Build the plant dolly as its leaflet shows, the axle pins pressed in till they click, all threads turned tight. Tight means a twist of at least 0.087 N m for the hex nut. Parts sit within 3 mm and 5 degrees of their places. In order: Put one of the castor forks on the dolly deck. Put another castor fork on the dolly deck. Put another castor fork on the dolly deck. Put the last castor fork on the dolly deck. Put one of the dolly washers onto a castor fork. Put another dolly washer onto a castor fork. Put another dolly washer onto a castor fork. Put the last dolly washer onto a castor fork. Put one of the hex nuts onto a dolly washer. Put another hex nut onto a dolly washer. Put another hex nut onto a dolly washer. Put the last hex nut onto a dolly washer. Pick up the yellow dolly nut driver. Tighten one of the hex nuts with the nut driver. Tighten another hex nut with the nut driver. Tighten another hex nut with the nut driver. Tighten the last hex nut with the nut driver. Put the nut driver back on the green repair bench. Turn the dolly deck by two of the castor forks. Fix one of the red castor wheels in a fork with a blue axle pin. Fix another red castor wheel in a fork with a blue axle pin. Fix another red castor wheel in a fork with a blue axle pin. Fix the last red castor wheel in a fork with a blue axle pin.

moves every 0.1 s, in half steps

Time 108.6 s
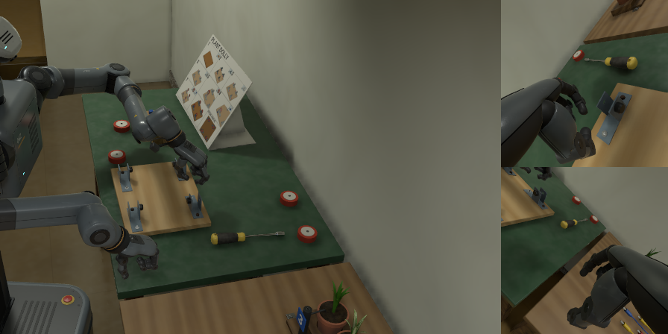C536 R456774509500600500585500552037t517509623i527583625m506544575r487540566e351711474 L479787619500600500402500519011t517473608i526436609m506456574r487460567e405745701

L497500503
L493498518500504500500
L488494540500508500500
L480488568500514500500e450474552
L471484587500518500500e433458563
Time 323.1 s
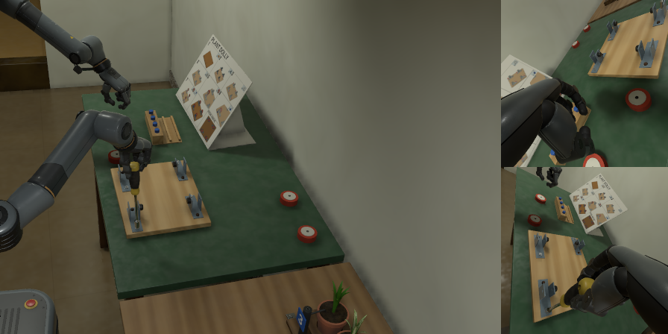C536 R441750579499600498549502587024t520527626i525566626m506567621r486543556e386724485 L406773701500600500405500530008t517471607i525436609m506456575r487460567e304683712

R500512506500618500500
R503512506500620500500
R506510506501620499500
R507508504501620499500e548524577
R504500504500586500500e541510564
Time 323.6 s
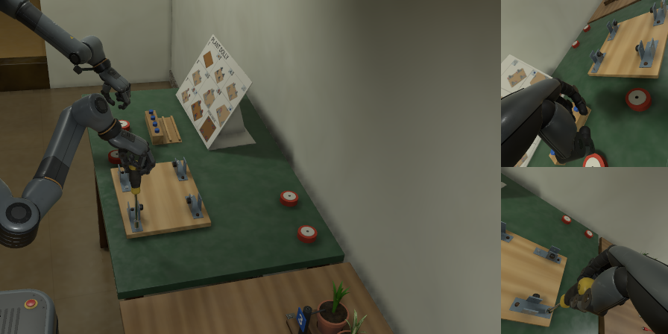C536 R441750581499600500600501499024t520527626i525566626m506567621r486543556e392731496 L406773701500600500405500530008t517471607i525436609m506456575r487460567e304683712

R501494501
R499492499500474500500
R496494496500418500500e465490442
R493496493500388500500
R493496493500380500500
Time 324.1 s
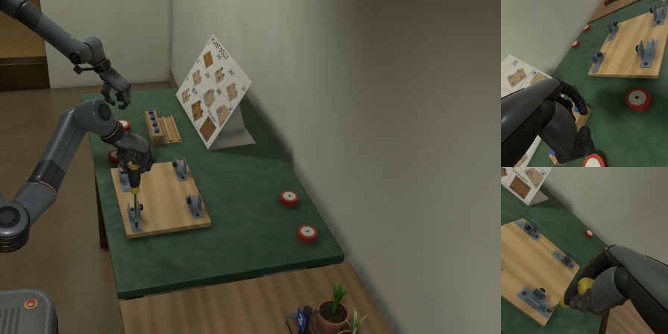C536 R441750580498600499591503540024t520527626i525567626m506567621r486543556e388729490 L406773700500600500405500530008t517471607i525436609m506456575r487460567e304683712

R497496494500380500500
R501496496501380501500
R501496496501380501500e518488513
R501496496503378500500
R501498496501378501500
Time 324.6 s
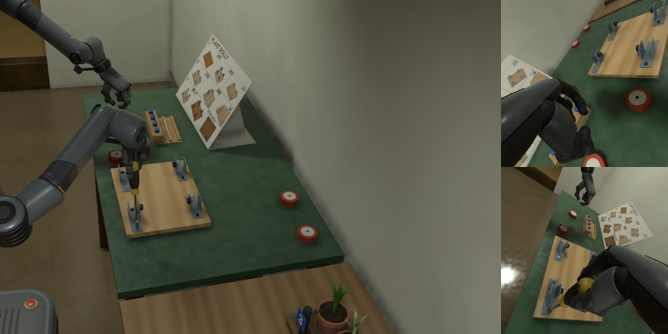C536 R441749578500600497493503600024t520527626i525567626m506567621r486543556e389724489 L406773701500600500405500530008t517471607i525436609m506456575r487460567e304683712

R503498497501380501500
R501504499501414501500
R500512500501464501500
R497512500500526500500
R496512501500582500500
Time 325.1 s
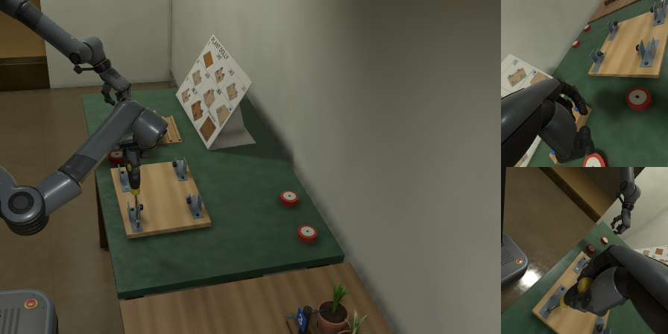C536 R441750578501600498462503593024t520527626i525566626m506567621r486543556e396723497 L405773701500600500405500530008t517471607i525436609m506456575r487460567e304683712

R497512500500614500500
R499512504501622501500
R499512507501618501500
R500512508500616500500e473518481
R501512507500616500500
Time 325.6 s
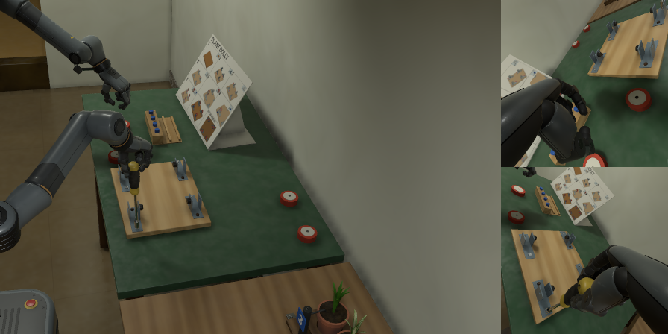C536 R441750580499600498565502576024t520527626i525566626m506567621r486543556e385725485 L406773701500600500405500530008t517471607i525436609m506456575r487460567e304683712

R503512506501620499500
R504510504501622499500
R506508506500622500500e549522575
R504500504500590500500
R503494503499542499500
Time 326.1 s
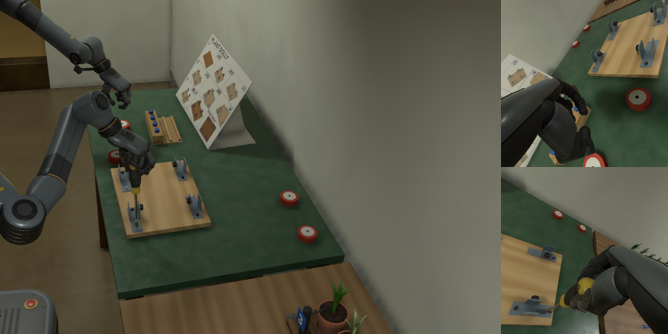C536 R442750581498600500600502492024t520527626i525567626m506567621r486543556e393731499 L406773701500600500405500530008t517471607i525436609m506456575r487460567e304683712

R500492497499480499500
R496494496500422500500t503542482i498477491e466490443
R493496493501390501500
R493496493500380500500
R497496494500380500500
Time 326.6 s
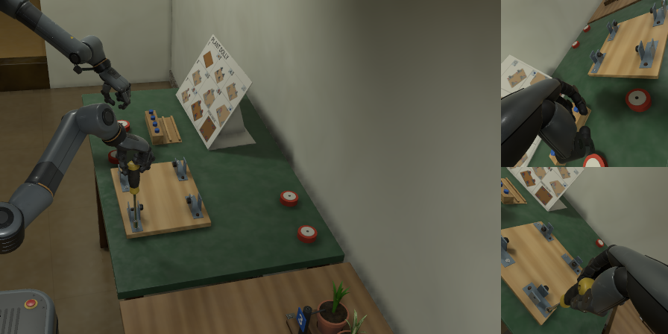C536 R440749579498600497575503567024t519527626i525566626m506568621r486543556e386727487 L406773700500600500405500530008t517471607i525436609m506456575r487460567e304683712

R500496497501384501500
R501496496501384501500e513488507
R500496494503382500500
R501496496503380503500
R503498497501378501500t506542482i498477492
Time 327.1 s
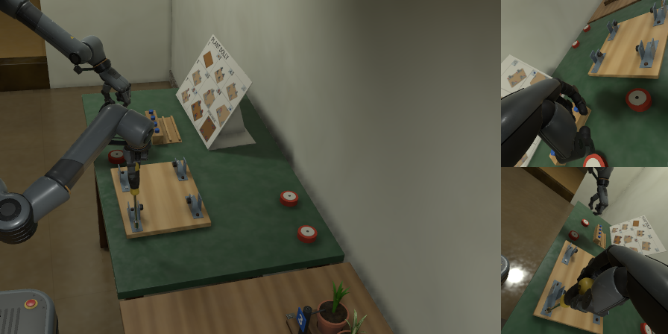C536 R441749578500600497476503597024t519527626i525566626m506568621r486543556e392723491 L406773700500600500405500530008t517471607i525436609m506456575r487460567e304683712

R503498500501404501500e546484558
R500498503501452501500
R497496500
hold
hold
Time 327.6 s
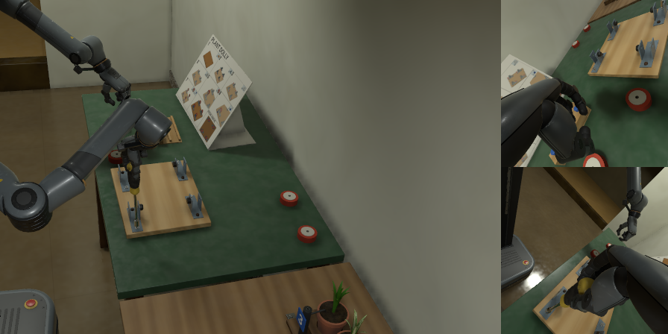C536 R441749578501600498446502584024t520527626i525567626m506567621r486543556e398721499 L406773701500600500405500530008t517471607i525436609m506456575r487460567e304683712

hold
R503500503
R504502504
R501508501
R500514500500508500500
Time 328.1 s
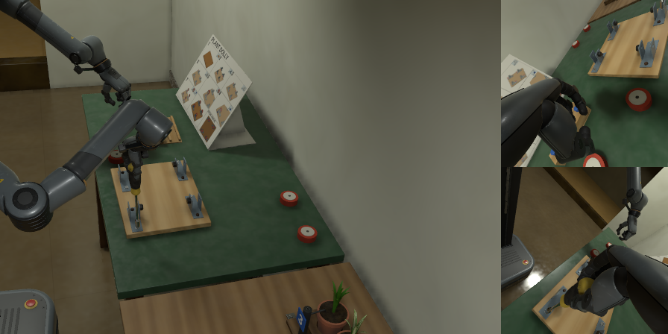C536 R442750578501600498447502585024t520527626i525567626m506567621r486543556e398722499 L406773701500600500405500530008t517471607i525436609m506456575r487460567e304683712

R499512501500550500500
R499512501500594500500
R497512500500614500500
R497512500500616500500
R499512504500616500500
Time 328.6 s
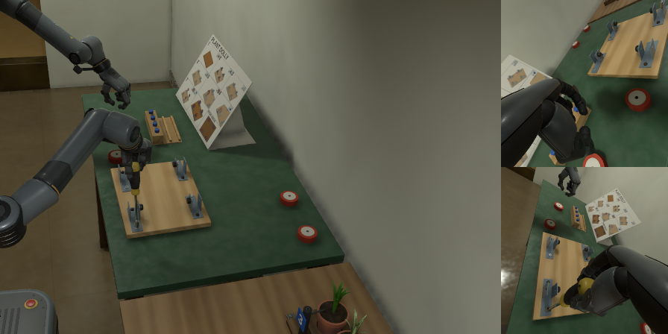C536 R441750579499600497532503595024t520527626i525566626m506567621r486543556e388722486 L405773700500600500405500530008t517471607i525436609m506456575r487460567e304683712

R501512507501616499500
R501512507501616499500
R503510506500618500500
R504502504501620499500
R504498504501618499500
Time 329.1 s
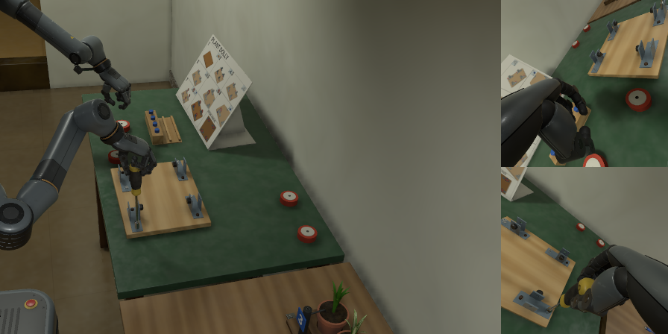C536 R442751580498600500599502517024t519527626i525566626m506568621r486543556e389728491 L406773700500600500405500530008t517471607i525436609m506456575r487460567e304683712

R503492503500582497500
R500484503
R499484499499468499500
R494486497500416500500
R492492494500414500500
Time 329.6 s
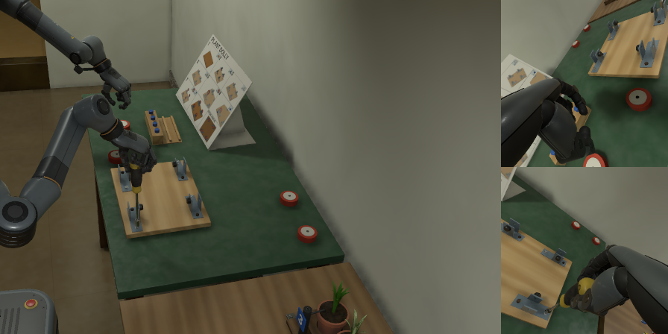C536 R442749581499600499596502529024t519527626i525567626m506568622r486543556e391728493 L406773701500600500405500530008t517471607i525436609m506456575r487460567e304683712

R496498496500438500500
R500500500500454500500
R501500501501460501500
R499500499501462501500
R496498496500460500500
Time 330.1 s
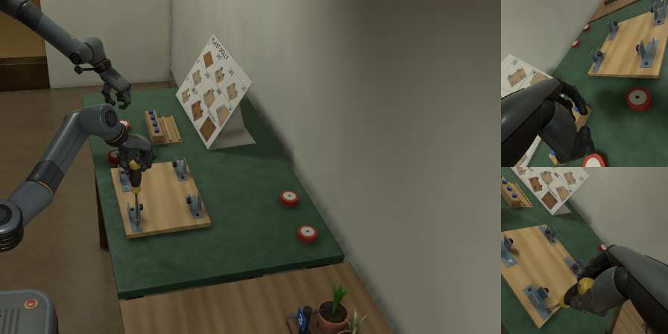C536 R441749580499600499578502563024t520527626i525567626m506568622r486543556e386725486 L406773701500600500405500530008t517471607i525436609m506456575r487460567e304683712

R497498494500436500500
R499500496499406501500
R501500496499390501500
R501498496501388501500
R501498496501384501500
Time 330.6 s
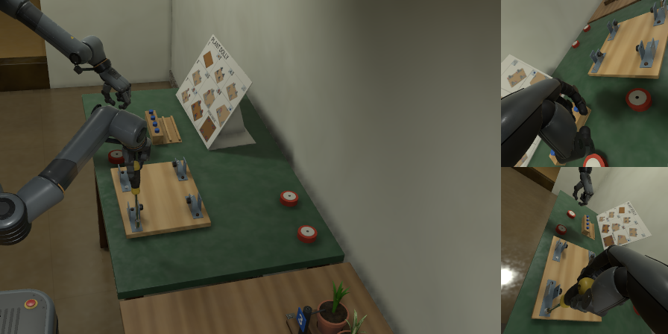C536 R441749579500600498505502600024t520527626i525567626m506568622r486543556e390721488 L406773701500600500405500530008t517471607i525436609m506456575r487460567e304683712

R501500496500382500500
R501506499499410501500
R500514500499458501500
R497516500499520501500
R496516499499578501500
